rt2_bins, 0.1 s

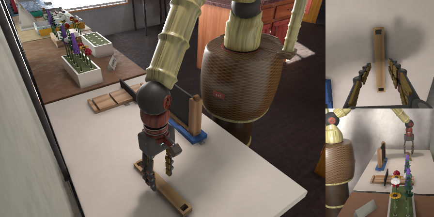R 740 113 52, 0 1 -100, 99 -16 0, 57. Base. Camera 1081 458 628, -60 -57 -56, -66 75 -4

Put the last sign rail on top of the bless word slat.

0 128 128 122 128 128 128 145 128 128 128
